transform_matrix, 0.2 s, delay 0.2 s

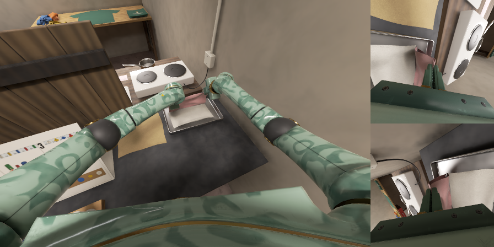R 687 -192 121, 62 14 -77, -76 -16 -64, 3. L 639 23 120, 62 12 -78, 76 15 63, 3. Base. Head -6 55. Camera 123 -8 627, 57 -6 -82, -10 -99 0
right matrix: 0.208 -0.756 0.621 0.687 -0.978 -0.155 0.139 -0.192 -0.008 -0.636 -0.772 0.121; gripper: 0.003
left matrix: -0.193 0.764 0.615 0.639 0.981 0.148 0.123 0.023 0.003 0.628 -0.778 0.120; gripper: 0.003
base: 0.000 0.000 0.000
head: -0.101 0.964

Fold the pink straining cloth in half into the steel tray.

right matrix: 0.207 -0.785 0.584 0.655 -0.978 -0.162 0.130 -0.198 -0.008 -0.598 -0.802 0.097; gripper: 0.006
left matrix: -0.192 0.790 0.582 0.607 0.981 0.156 0.112 0.017 -0.002 0.593 -0.805 0.096; gripper: 0.005
